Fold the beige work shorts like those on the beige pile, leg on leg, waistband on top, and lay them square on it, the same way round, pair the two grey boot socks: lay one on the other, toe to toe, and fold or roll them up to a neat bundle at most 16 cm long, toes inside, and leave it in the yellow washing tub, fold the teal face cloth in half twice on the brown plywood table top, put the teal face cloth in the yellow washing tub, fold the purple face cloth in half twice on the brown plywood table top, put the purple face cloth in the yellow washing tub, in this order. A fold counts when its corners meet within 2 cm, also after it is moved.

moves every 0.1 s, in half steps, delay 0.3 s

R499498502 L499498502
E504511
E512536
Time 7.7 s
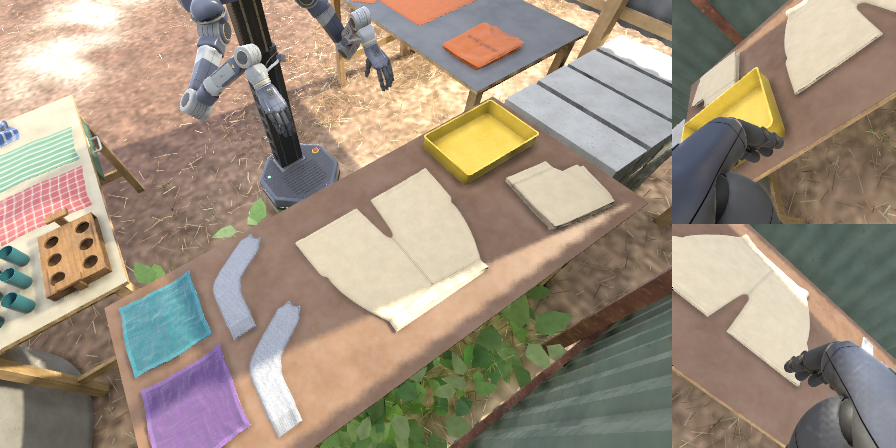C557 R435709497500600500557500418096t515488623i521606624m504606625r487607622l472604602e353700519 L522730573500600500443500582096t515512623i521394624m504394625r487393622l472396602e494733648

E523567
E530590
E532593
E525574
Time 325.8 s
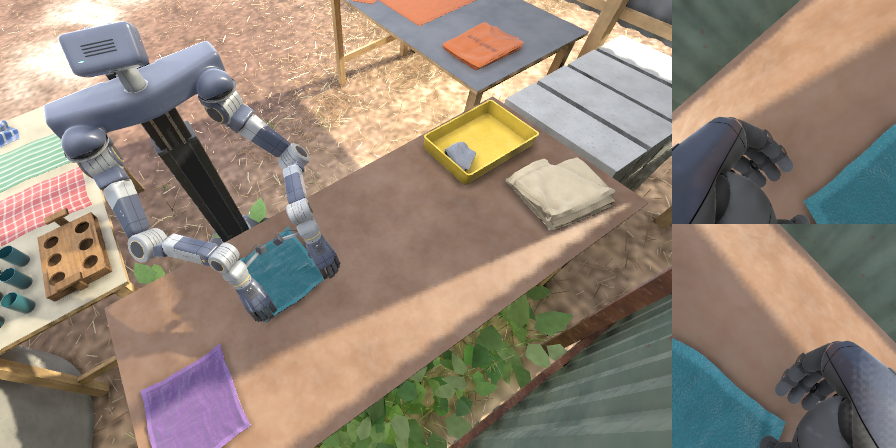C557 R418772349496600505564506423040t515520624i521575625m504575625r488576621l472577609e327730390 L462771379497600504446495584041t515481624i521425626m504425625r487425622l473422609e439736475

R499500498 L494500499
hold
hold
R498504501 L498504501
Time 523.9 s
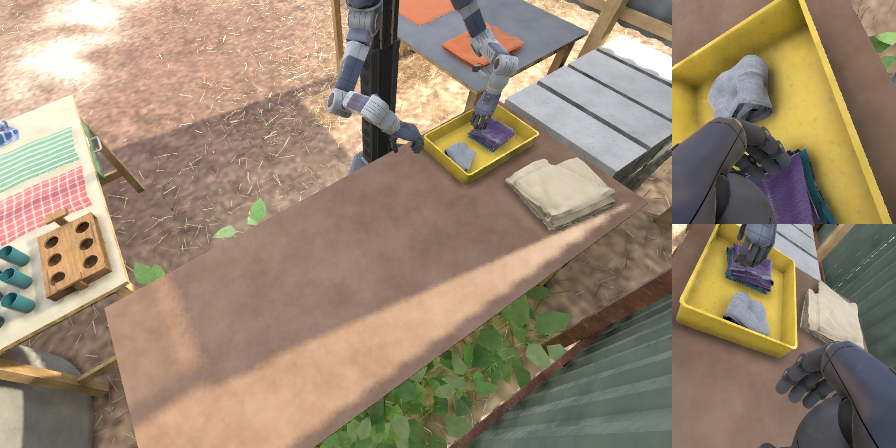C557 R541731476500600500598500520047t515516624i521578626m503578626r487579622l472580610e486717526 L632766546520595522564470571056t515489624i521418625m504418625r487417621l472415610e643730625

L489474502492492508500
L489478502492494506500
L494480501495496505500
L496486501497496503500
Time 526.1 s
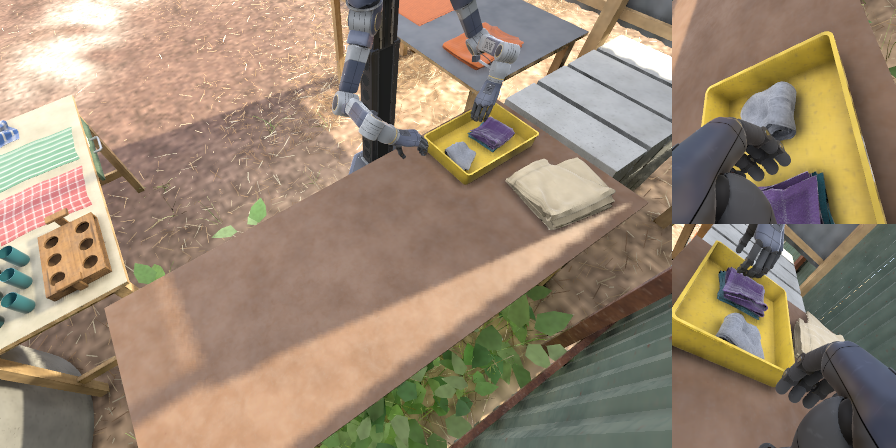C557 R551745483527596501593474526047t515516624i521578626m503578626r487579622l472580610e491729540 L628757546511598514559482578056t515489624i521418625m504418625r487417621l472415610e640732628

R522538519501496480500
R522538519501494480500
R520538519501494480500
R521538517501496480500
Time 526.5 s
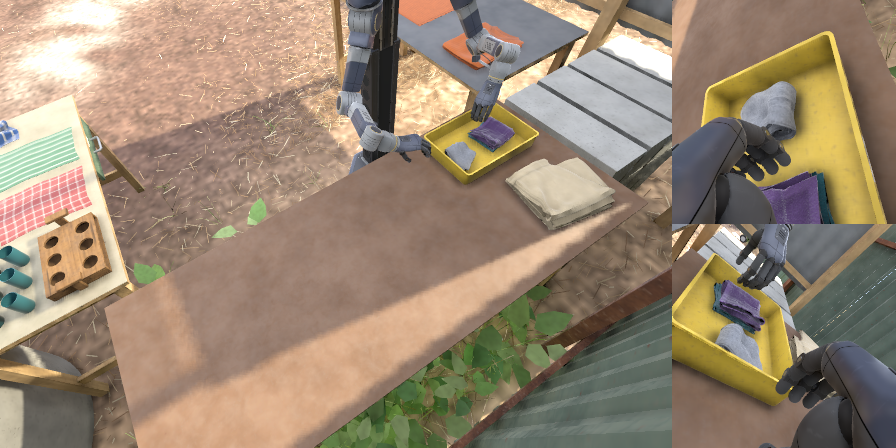C557 R556753486541591502587460530047t515516624i521578626m503578626r487579622l472580610e495734546 L628757546511598514559482578056t515489624i521418625m504418625r487417621l472415610e640732628

R523536518500496482500
R519532517500496484500
R515528514499496485500
R510518510498498489500
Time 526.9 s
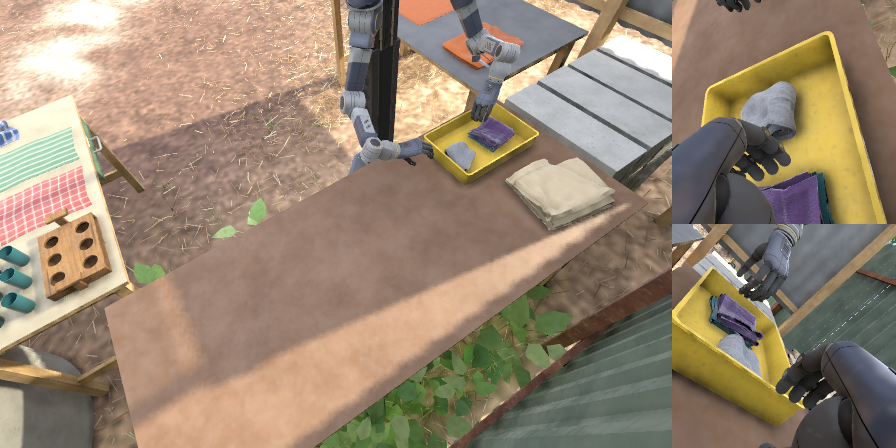C557 R562762490555584504578447533047t515516624i521578626m503578626r487579622l472580610e498736549 L628757546511598514559482578056t515489624i521418625m504418625r487417621l472415610e640732628

R506510508499498494500
hold
R500500502
hold
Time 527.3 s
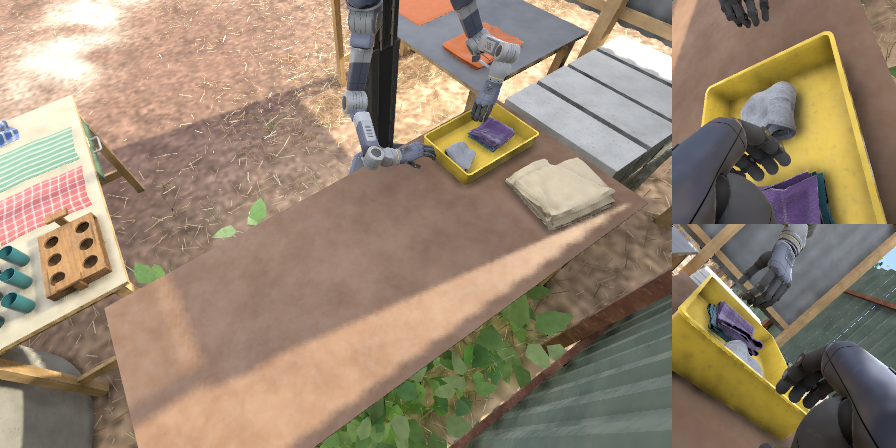C557 R565767492562578505573440535047t515516624i521578626m503578626r487579622l472580610e499736550 L628757546511598514559482578056t515489624i521418625m504418625r487417621l472415610e640732628

hold
L499500504
L499502504498502498500
L501504506499504494500
L500506510500508490500
L499508512499510485500
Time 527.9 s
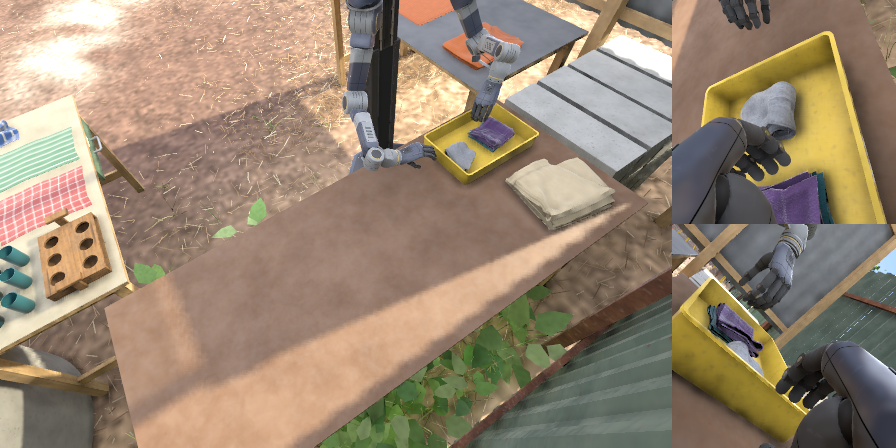C557 R565767493563578506572440535047t515516624i521578626m503578626r487579622l472580610e499736550 L628757546511598514559482579056t515489624i521418625m504418625r487417621l472415610e640732628

L499510512498510483500
L497512512498510483500e500500510
L497512512499512485500
L500514510499512485500
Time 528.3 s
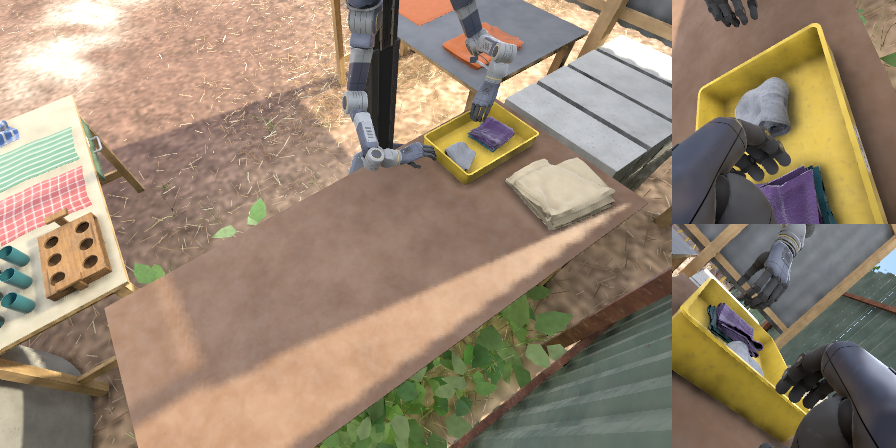C557 R565767493563578506572440535047t515516624i521578626m503578626r487579622l472580610e499736550 L629759547519597513562478575056t515489624i521418625m504418625r487417621l472415610e639732629

L500516508498512483500
L498516508498510483500
L498516508500510484500
L499518506499510487500
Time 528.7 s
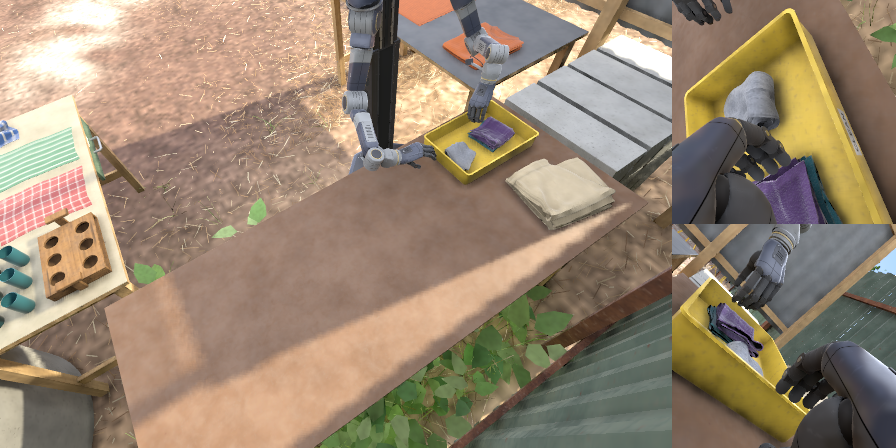C557 R565767493563578506572440535047t515516624i521578626m503578626r487579622l472580610e499736550 L629762549531595510565471570056t515489624i521418625m504418625r487417621l472415610e639733631

L499518504498508491500
L501518504
L501520504500500498500
L501522504
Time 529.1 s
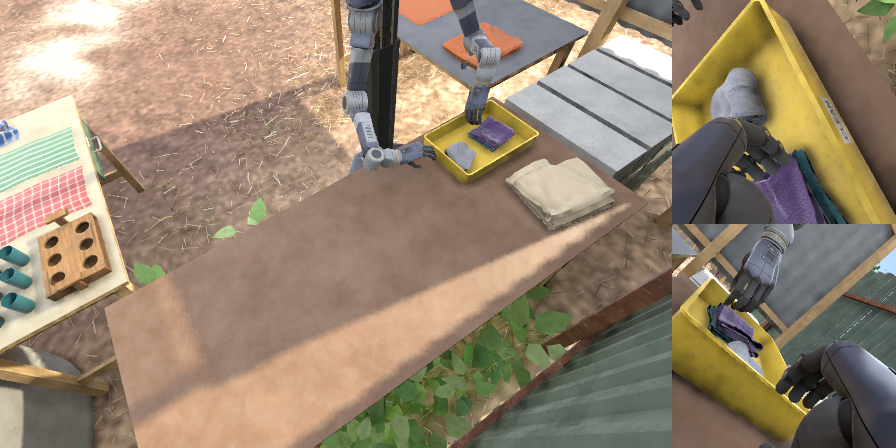C557 R565767493563578506572440535047t515516624i521578626m503578626r487579622l472580610e499736550 L629765550543590506567464565056t515489624i521418625m504418625r487417621l472415610e637733633

L500522502
L502520502
L500516502
L499512504
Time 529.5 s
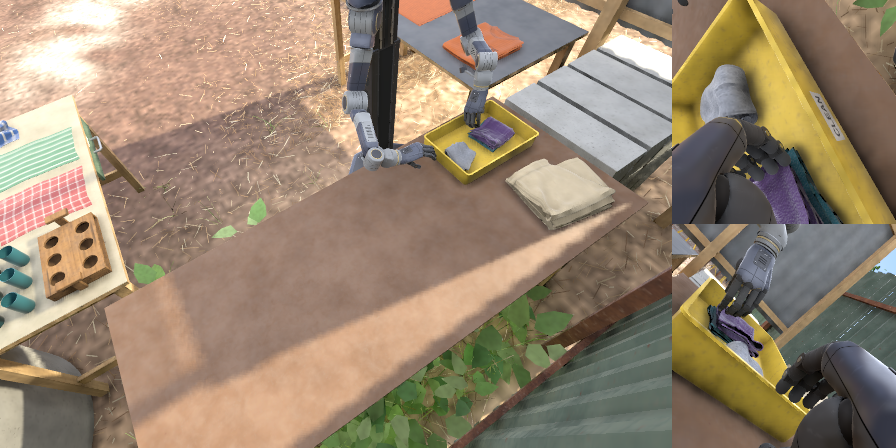C557 R565767493563578506572440535047t515516624i521578626m503578626r487579622l472580610e499736550 L630770551545589505567463565056t515489624i521418625m504418625r487417621l472415610e635734635

L500506502
L500502502
L500500502
hold
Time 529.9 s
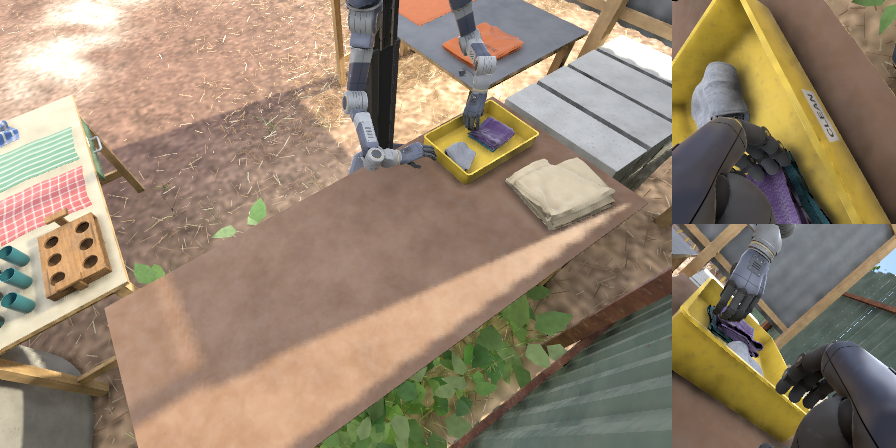C557 R565767493563578506572440535047t515516624i521578626m503578626r487579622l472580610e499736550 L630774551545589505567463565056t515489624i521418625m504418625r487417621l472415610e633735636

hold
L500500502498500498500
L500500502497502497500
L497500503495504497500
L497500503495504495500
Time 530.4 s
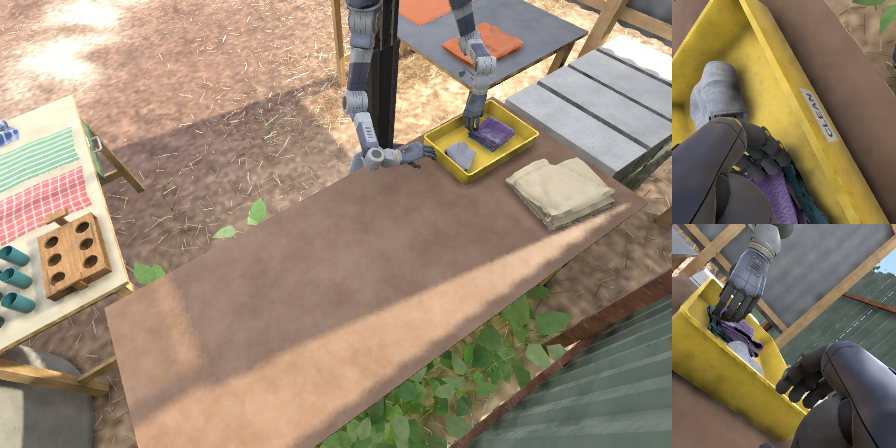C557 R565767493563578506572440535047t515516624i521578626m503578626r487579622l472580610e499736550 L630774551545589505566463565056t515489624i521418625m504418625r487417621l472415610e633735637

L497502503492504492500
L497502503490506490500
L497502503488506489500
L498500502488506489500
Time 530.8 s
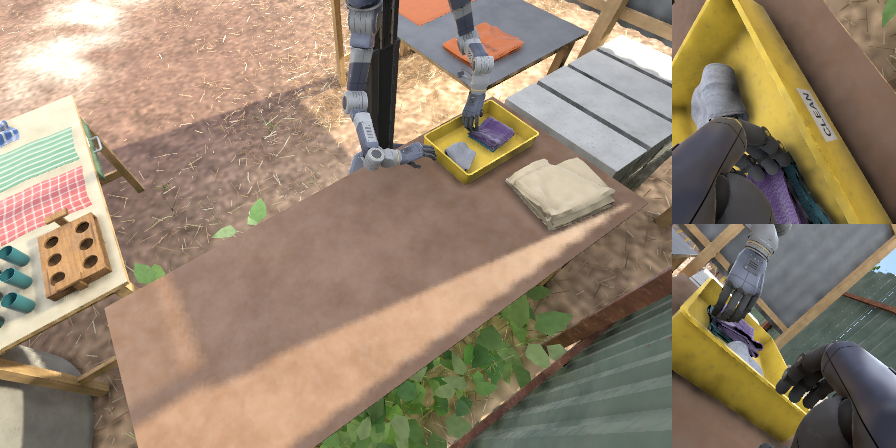C557 R565767493563578506572440535047t515516624i521578626m503578626r487579622l472580610e499736550 L630774551549587500567463565056t515489624i521418625m504418625r487417621l472415610e631736639

L500500502489506487500
L499502504490506490500
L497502503493504494500e501496513
L500500502
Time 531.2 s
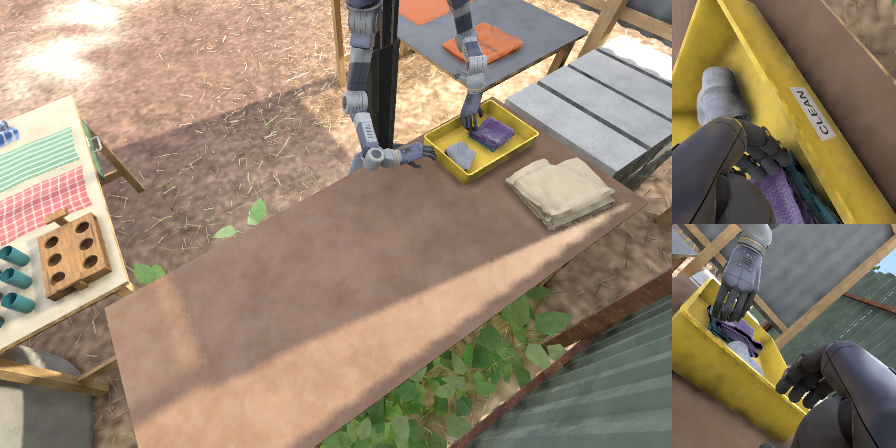C557 R565767493563578506572440535047t515516624i521578626m503578626r487579622l472580610e499736550 L629775550555583491567463565056t515489624i521418625m504418625r487417621l472415610e630735643

L500498500
L502500498
L502500498
L502498498
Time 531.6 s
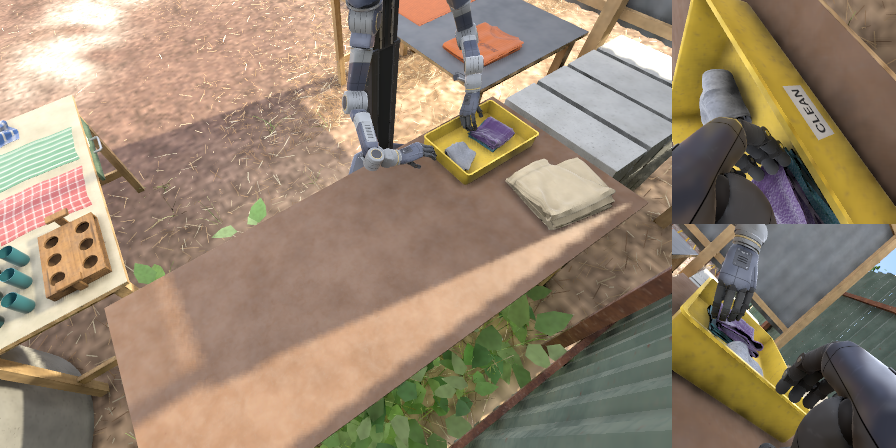C557 R565767493563578506572440535047t515516624i521578626m503578626r487579622l472580610e499736550 L630775550558580486567463565056t515489624i521418625m504418625r487417621l472415610e631734646

L503498497
L503500497
L503500497
L503498497
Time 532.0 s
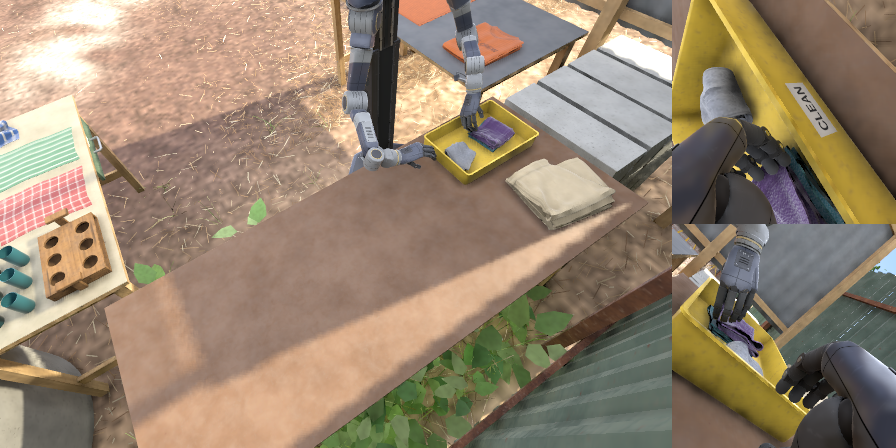C557 R565767493563578506572440535047t515516624i521578626m503578626r487579622l472580610e499736550 L630775549558580487567463565056t515489624i521418625m504418625r487417621l472415610e631735645

L503498497
L502500498
L502500500
L500500500
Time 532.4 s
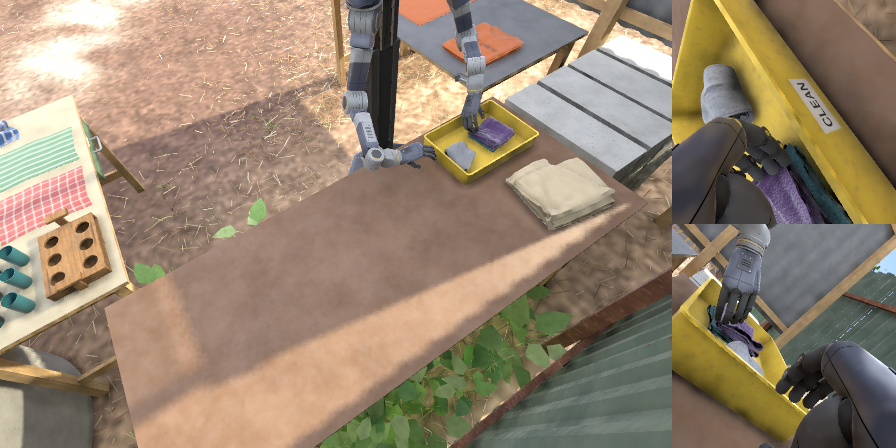C557 R565767493563578506572440535047t515516624i521578626m503578626r487579622l472580610e499736550 L631775548558580487567463565056t515489624i521418625m504418625r487417621l472415610e631735644

hold
hold
hold
L502498502502500500500
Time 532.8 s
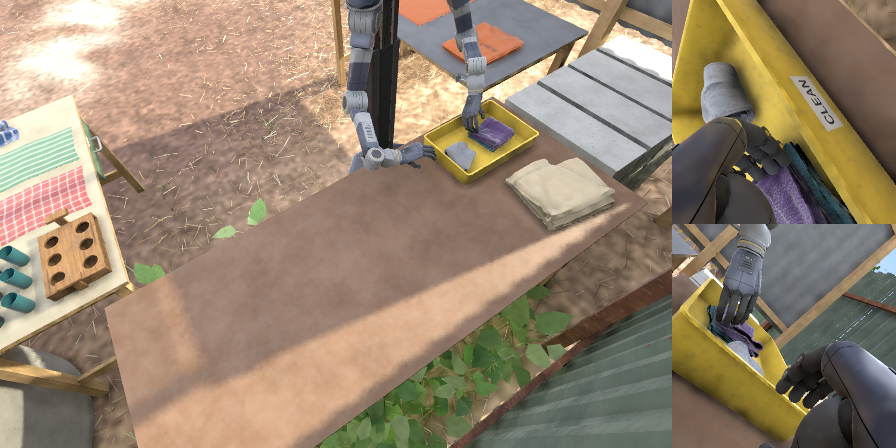C557 R565767493563578506572440535047t515516624i521578626m503578626r487579622l472580610e499736550 L631775547558580487567463565056t515489624i521418625m504418625r487417621l472415610e630735644

L502498500503498503500
L500498500505496505500
L500498500506494508500
L502498500508490510500
L500500500510488510500
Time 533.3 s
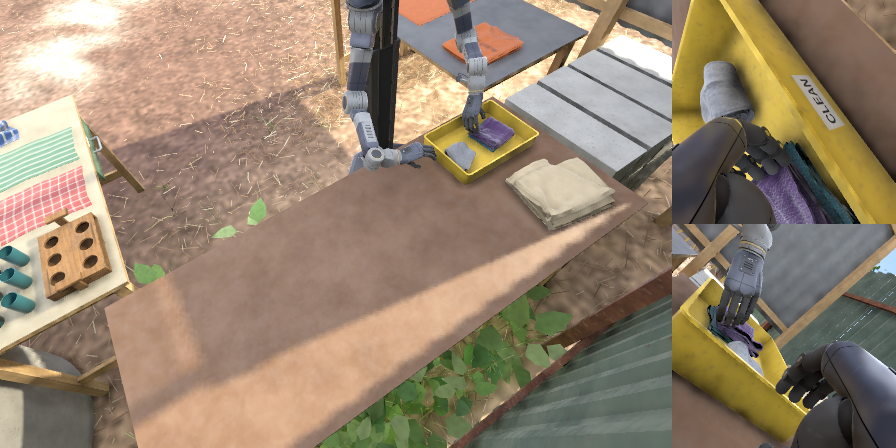C557 R565767493563578506572440535047t515516624i521578626m503578626r487579622l472580610e499736550 L631775547557581489566462565056t515489624i521418625m504418625r487417621l472415610e630736643

L500500500512488511500
L502498498511490513500
L502498498511490513500
L502500500512488511500
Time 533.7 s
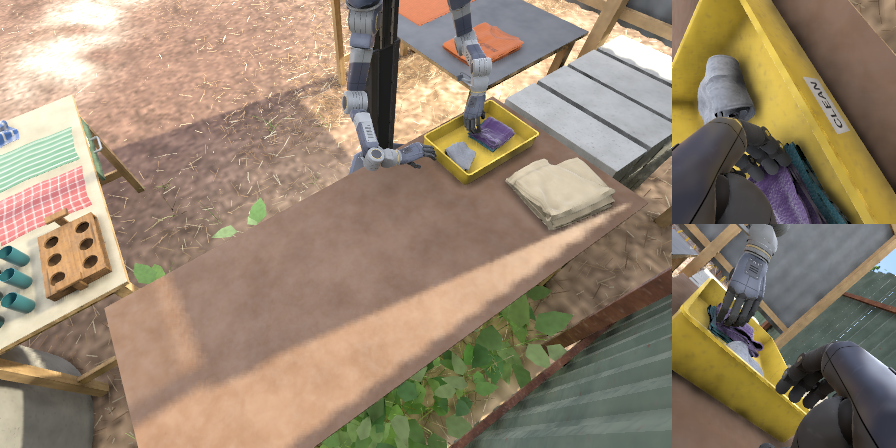C557 R565767493563578506572440535047t515516624i521578626m503578626r487579622l472580610e499736550 L631775547551586498564463567056t515489624i521418625m504418625r487417621l472415610e629737638

L502500500511488513500
L502500500511488513500
L502500500511488513500
L502500498509488512500
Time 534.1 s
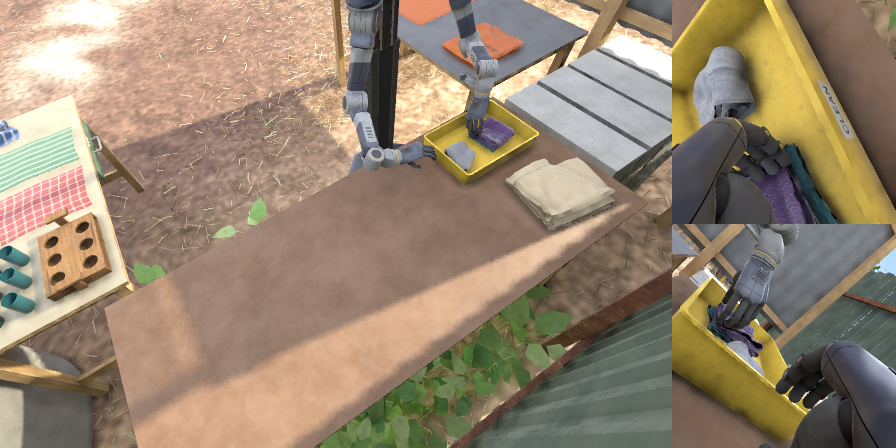C557 R565767493563578506572440535047t515516624i521578626m503578626r487579622l472580610e499736550 L632775547541590512562463569056t515489624i521418625m504418625r487417621l472415610e634735631

L500500500509488512500
L500500500509488512500
L502502500508490510500
L502502500506492508500
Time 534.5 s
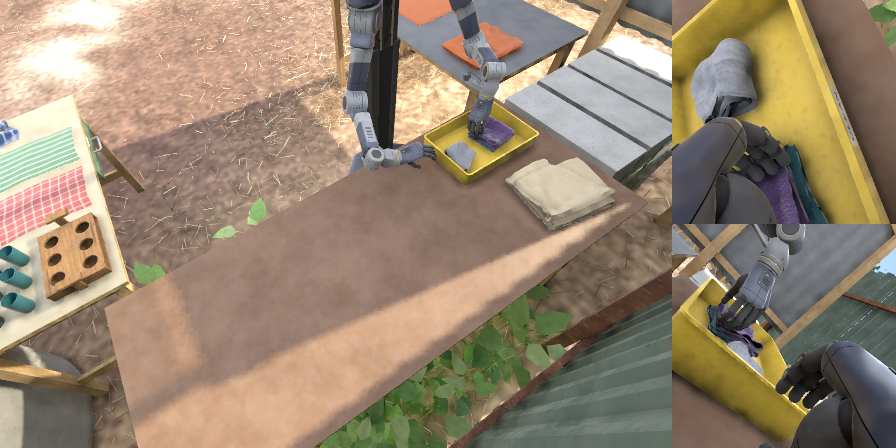C557 R565767493563578506572440535047t515516624i521578626m503578626r487579622l472580610e499736550 L631775547531592523559463571056t515489624i521418625m504418625r487417621l472415610e637733627

hold
L500502502502500502500
hold
hold
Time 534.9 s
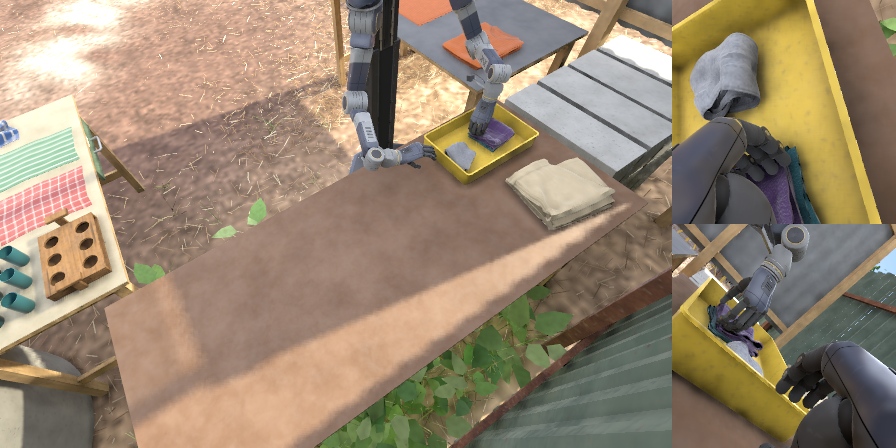C557 R565767493563578506572440535047t515516624i521578626m503578626r487579622l472580610e499736550 L632776547524593529557463573056t515489624i521418625m504418625r487417621l472415610e638732625

L502500502
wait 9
Lm500500501
hold
hold
hold
hold
Lm500500499
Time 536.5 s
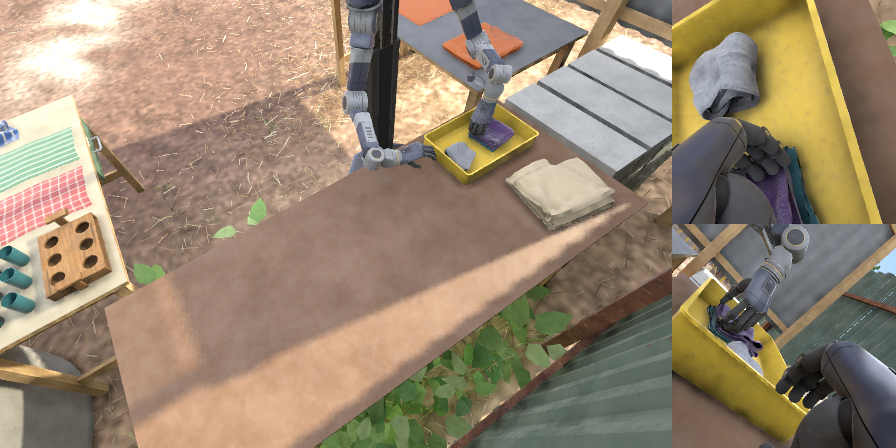C557 R565767493563578506572440535047t515516624i521578626m503578626r487579622l472580610e499736550 L632776547523593529558463573056t515489624i521418625m504418626r487417621l472415610e638732624

L500498502
L500496502
L500494502
L500492502
L500492502
L500490502
L500488502
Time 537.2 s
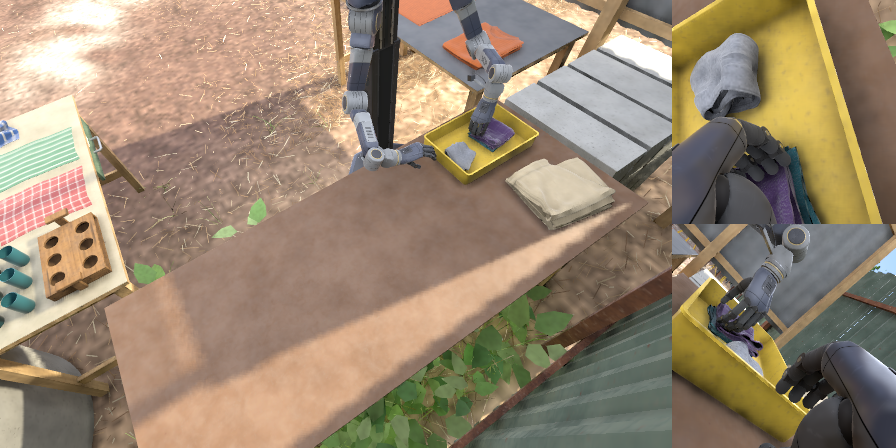C557 R565767493563578506572440535047t515516624i521578626m503578626r487579622l472580610e499736550 L632775547523593529558463573056t515489624i521418625m504418625r487417621l472415610e639732624

L500486502
L500486502
L500486502498498500500
L500484502496498501500
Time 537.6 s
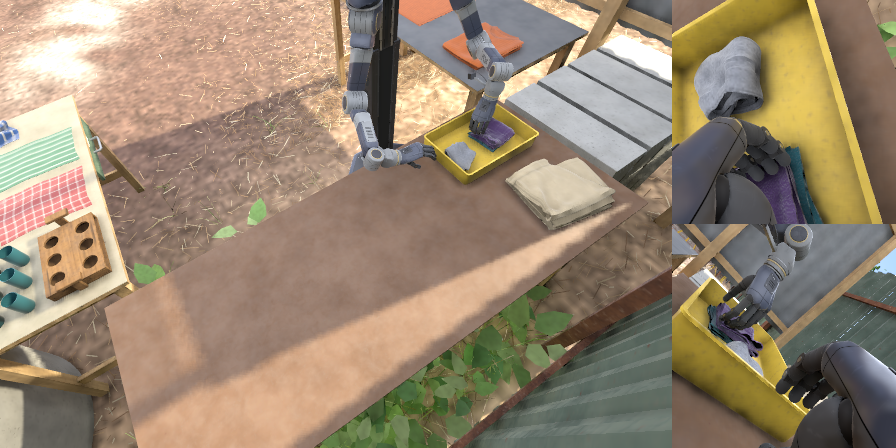C557 R565767493563578506572440535047t515516624i521578626m503578626r487579622l472580610e499736550 L632773547523593529558463573056t515489624i521418625m504418625r487417621l472415610e639732624

L499482504495498505500
L497480503492498506500
L495478503490498506500
L493474503492496506500
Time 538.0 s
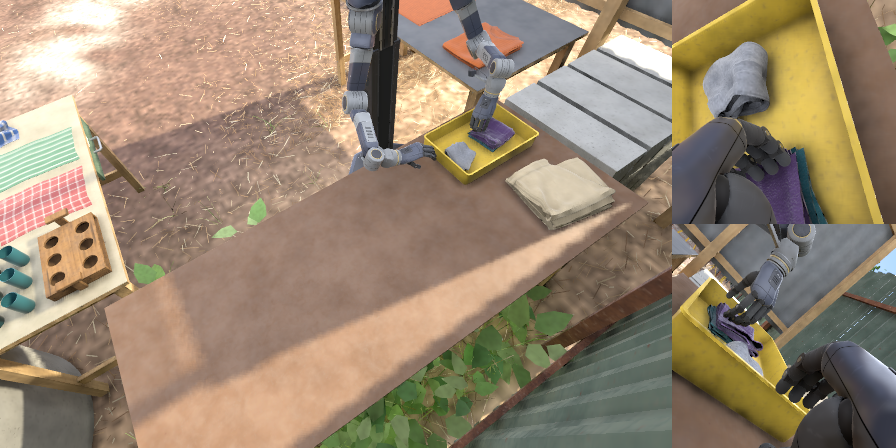C557 R565767493563578506572440535047t515516624i521578626m503578626r487579622l472580610e499736550 L632770547522594527557465574056t515489624i521418625m504418625r487417621l472415610e639732624

L491472502492496506500
L491470502492498506500
L491468502492498506500
L491470502492496506500
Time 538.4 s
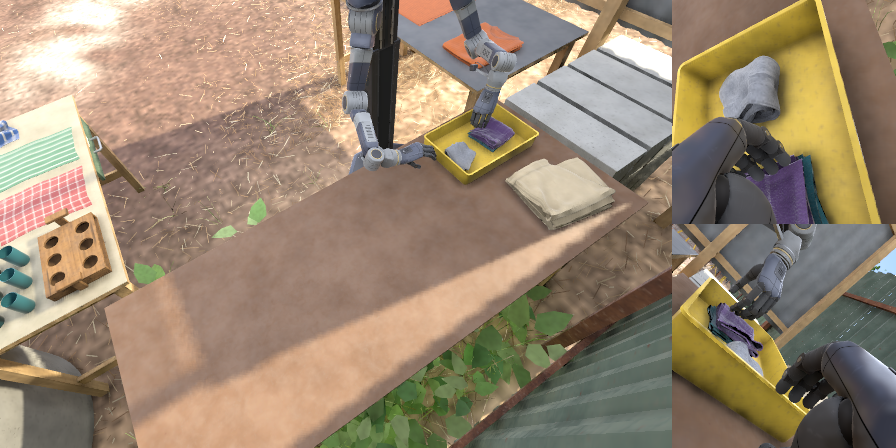C557 R565767493563578506572440535047t515516624i521578626m503578626r487579622l472580610e499736550 L630764547516596521557473578056t515489624i521418625m504418625r487417621l472415610e638733627

L491474502493496505500
L493478503495498503500
L495484503497500503500
L498490502498500502500
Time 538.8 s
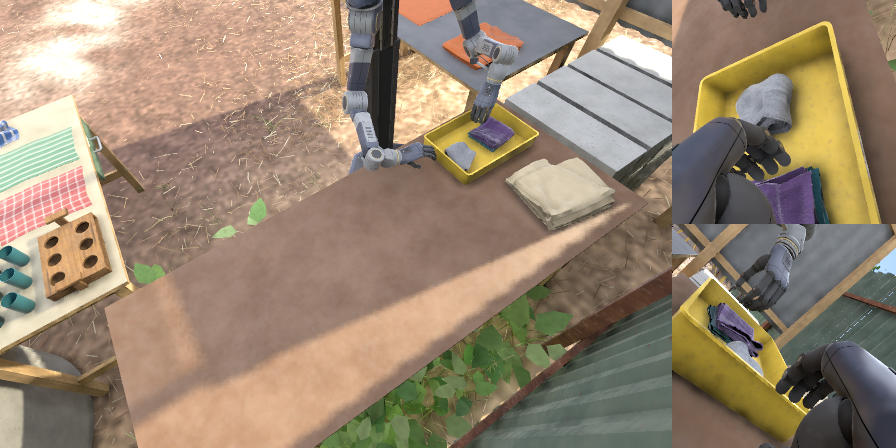C557 R565767493563578506572440535047t515516624i521578626m503578626r487579622l472580610e499736550 L628758547512598516556480580056t515489624i521418625m504418625r487417621l472415610e637734628

hold
hold
hold
hold
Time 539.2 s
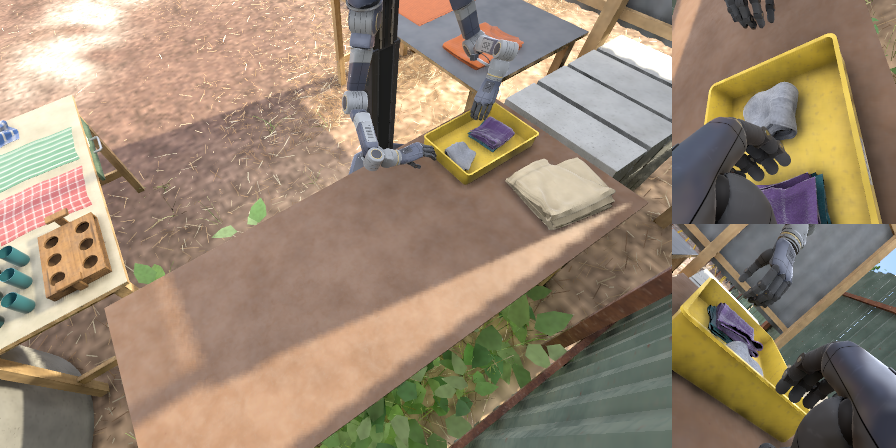C557 R565767493563578506572440535047t515516624i521578626m503578626r487579622l472580610e499736550 L628756547510598514556482581056t515489624i521418625m504418625r487417621l472415610e637734628

hold
L500502502500504498500
L502508500501508496500
L504512501501510496500
L504514501501512494500
L506516499502516490500
L506518499502518490500
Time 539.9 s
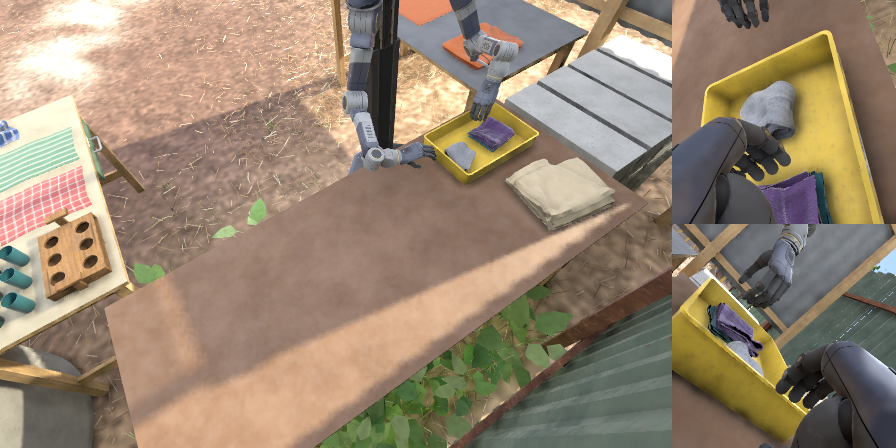C557 R565767493563578506572440535047t515516624i521578626m503578626r487579622l472580610e499736550 L628757547513598515560480578056t515489624i521418625m504418625r487417621l472415610e637733627

L504520499502518490500
L504520501504520491500
L504520501504520491500
L504518501502518490500
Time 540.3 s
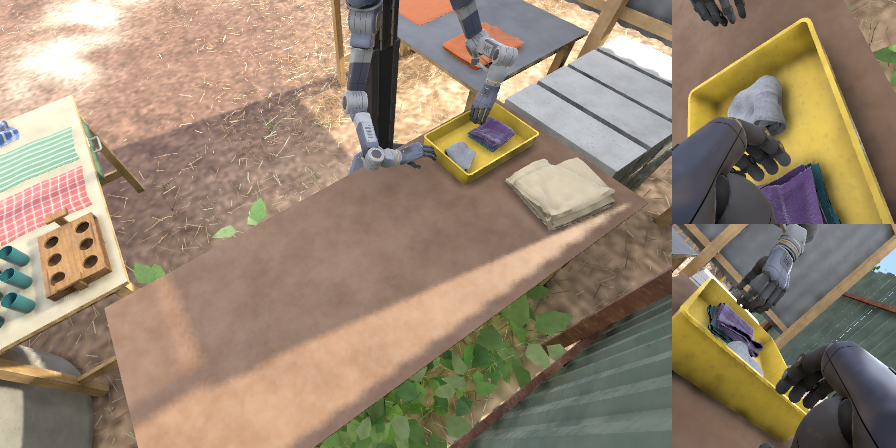C557 R565767493563578506572440535047t515516624i521578626m503578626r487579622l472580610e499736550 L630762546522597514568475569056t515489624i521418625m504418625r487417621l472415610e639732626

L502518500503518488500
L500518500503520488500e514490491
L500518502502518490500
L502518502501512494500
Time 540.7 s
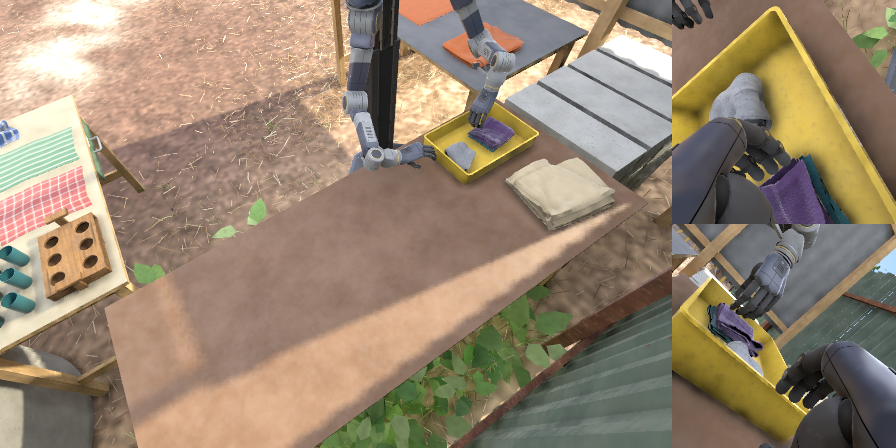C557 R565767493563578506572440535047t515516624i521578626m503578626r487579622l472580610e499736550 L631765546530594513574468559056t515489624i521418625m504418625r487417621l472415610e641731625

L500518502
L500518502
L500516502
L502514500
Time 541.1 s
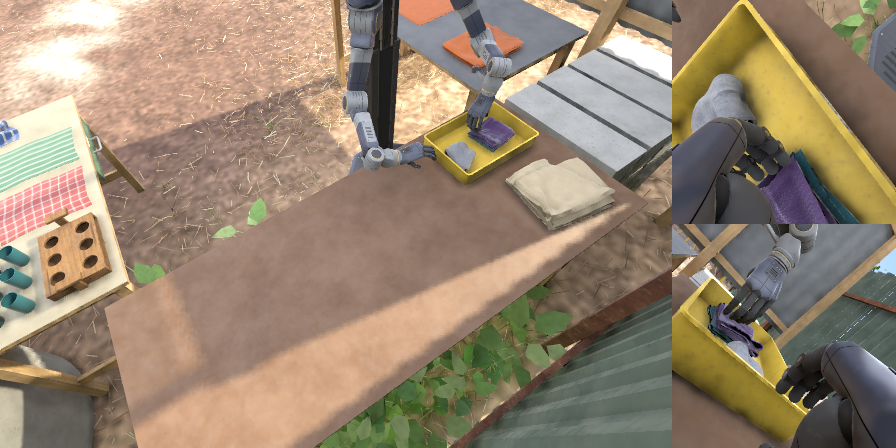C557 R565767493563578506572440535047t515516624i521578626m503578626r487579622l472580610e499736550 L631770545537592511578462550056t515489624i521418625m504418625r487417621l472415610e642730624

L502512500
L500512500
L500512500
L500510502
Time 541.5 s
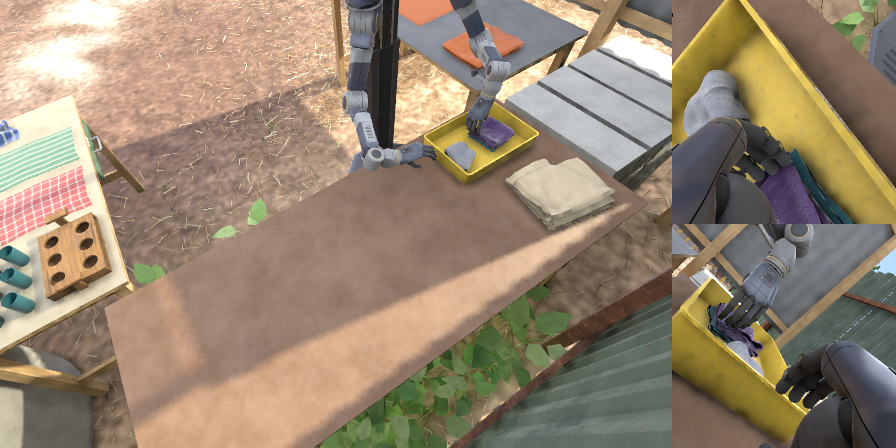C557 R565767493563578506572440535047t515516624i521578626m503578626r487579622l472580610e499736550 L632773545537592511578463550056t515489624i521418625m504418625r487417621l472415610e642731624

L500508502
L500506500
L500506500
hold
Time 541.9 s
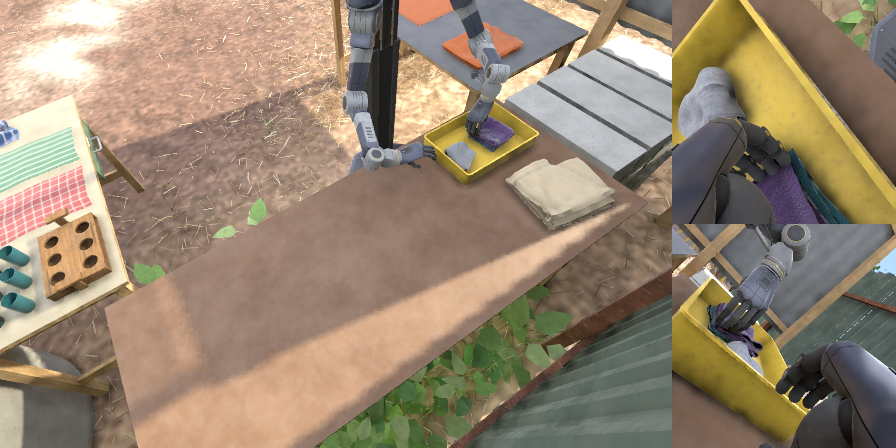C557 R565767493563578506572440535047t515516624i521578626m503578626r487579622l472580610e499736550 L632776545537592511578463550056t515489624i521418625m504418625r487417621l472415610e641731625

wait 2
L500500502
L500502502m500500501
hold
L502502502
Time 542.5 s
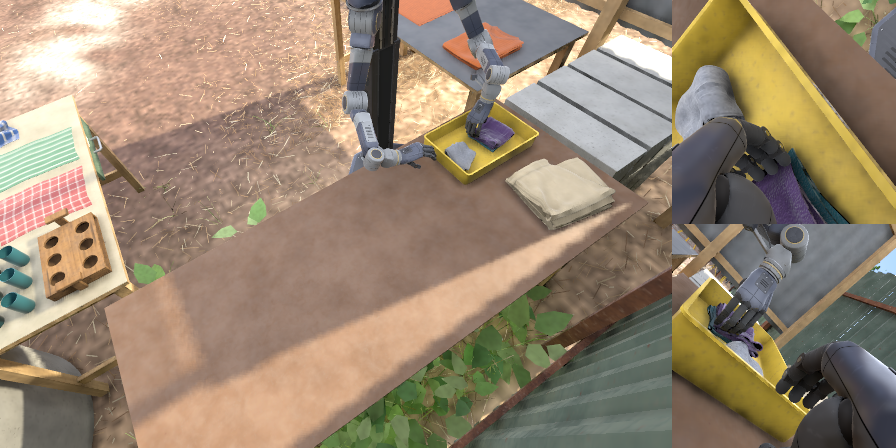C557 R565767493563578506572440535047t515516624i521578626m503578626r487579622l472580610e499736550 L632777545537592511578463550056t515489624i521418625m504418625r487417621l472415610e641731624

hold
L500502502
L500502502
hold
L500502502m500499500
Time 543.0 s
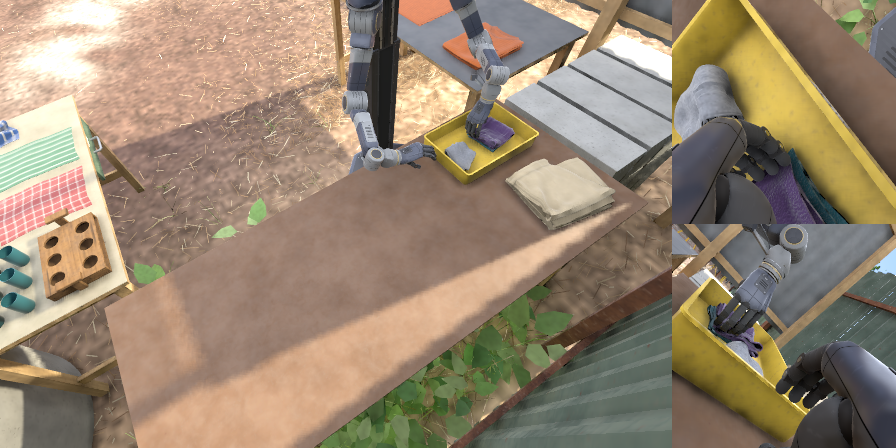C557 R565767493563578506572440535047t515516624i521578626m503578626r487579622l472580610e499736550 L632777545537592511578463550056t515489624i521418625m504418626r487417621l472415610e640731625

hold
L500502502
L502502502m500499500
L502502502
L500504502
Lm500498500
hold
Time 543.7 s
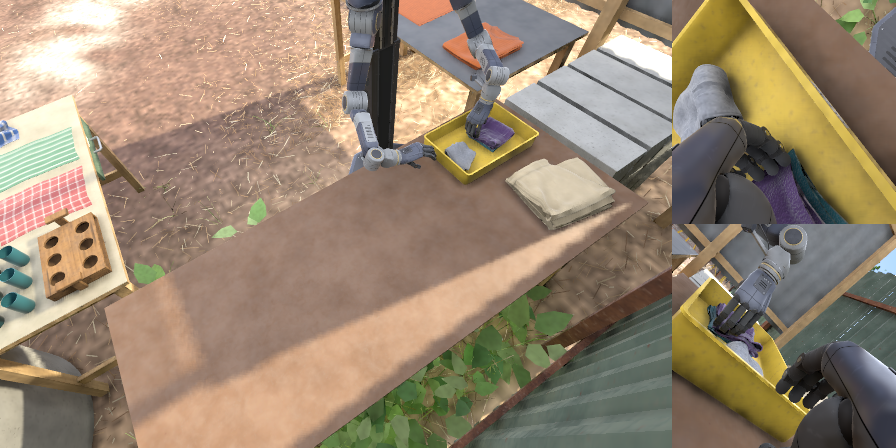C557 R565767493563578506572440535047t515516624i521578626m503578626r487579622l472580610e499736550 L632778545537592511578463550056t515489624i521418625m504418625r487417621l472415610e640731625

hold
hold
hold
Li500499500
hold
Lm500497501
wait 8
Lm499497501
hold
hold
hold
hold
Lm500496501
hold
Li500499501m501496501
hold
hold
Li500499500
hold
Li500499499
hold
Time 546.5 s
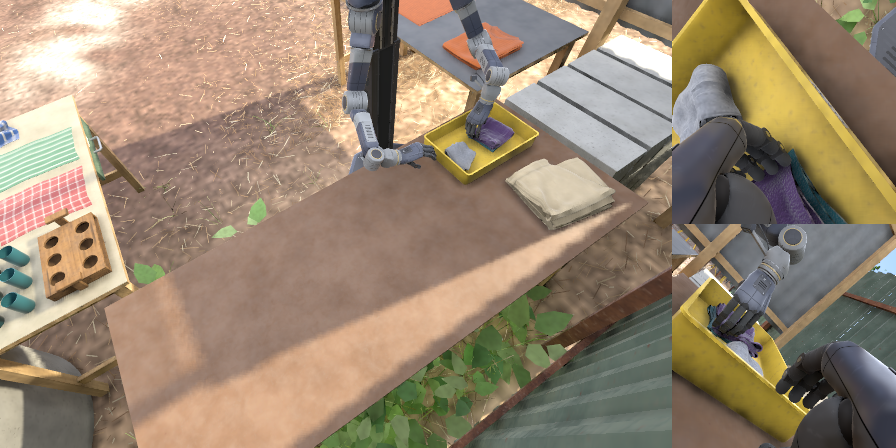C557 R565767493563578506572440535047t515516624i521578626m503578626r487579622l472580610e499736550 L632778545537592511578463550057t515489624i521418626m504418625r487417621l472415610e640732625

Lm500497501
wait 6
Li499500500
Lm499496500
hold
hold
Li501500500
Lm500497501
hold
hold
Li500500501
hold
Lm501497501
hold
hold
Li500500499
hold
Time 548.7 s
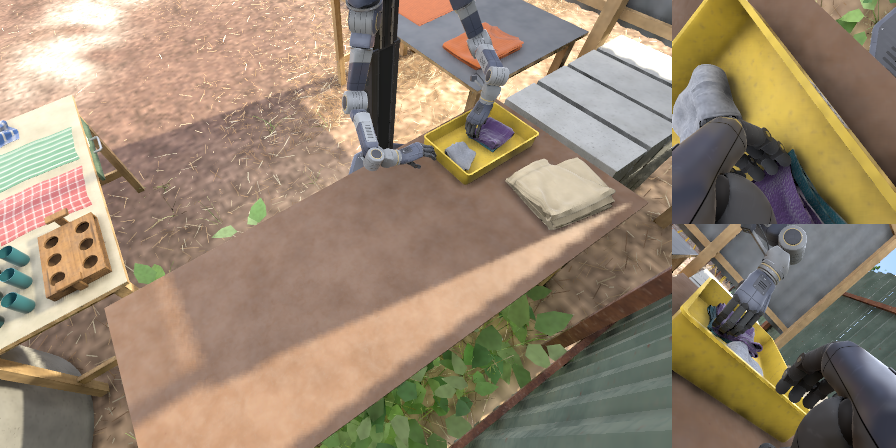C557 R565767493563578506572440535047t515516624i521578626m503578626r487579622l472580610e499736550 L632778545537592511578463550056t515489624i521418625m504418625r487417621l472415610e640732625

hold
hold
Lm500496501
hold
hold
Lm499497501
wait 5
Lm500496500
hold
hold
Li500500501
Lm501497501
hold
hold
hold
hold
Li499499499m500497501
hold
hold
hold
hold
Li501500500
hold
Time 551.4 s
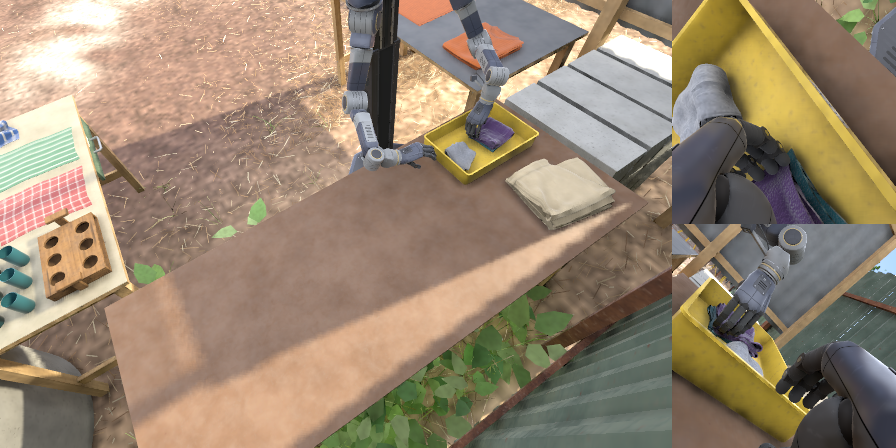C557 R565767493563578506572440535047t515516624i521578626m503578626r487579622l472580610e499736550 L632778545537592511578463550056t515489624i521418625m504418626r487417621l472415610e640732625

Lm499497501
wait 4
Lm500497500
hold
hold
Lm501497501
hold
hold
Li500500501
hold
hold
Lm500497501
Li499500500
hold
Li500500499
Li500500499
hold
hold
Lm499497500
hold
hold
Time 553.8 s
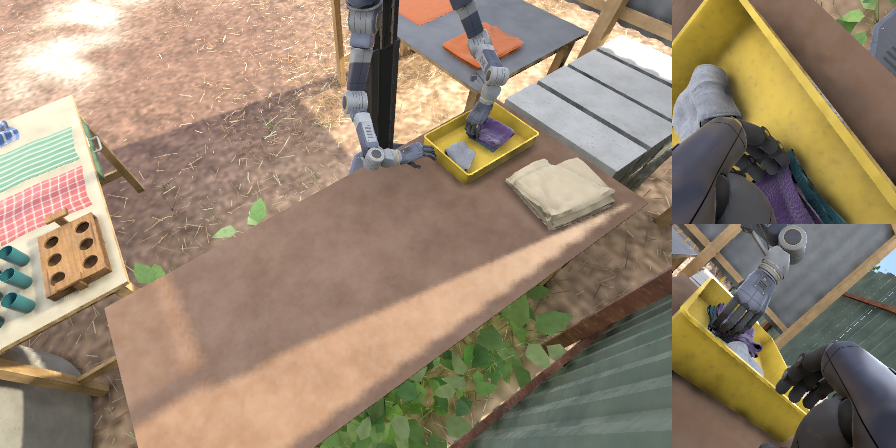C557 R565767493563578506572440535047t515516624i521578626m503578626r487579622l472580610e499736550 L632778545537592511578463550056t515489624i521418625m503417625r487417621l472415610e640732625

Lm500498501
hold
hold
hold
Li501499501
hold
hold
Lm501497501
Li500500499
hold
hold
Lm500498500
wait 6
Li499500501
hold
hold
L500500502m500498501
hold
L502500502
Li500500499
L502498502
L502496502
L500494502
L500490502
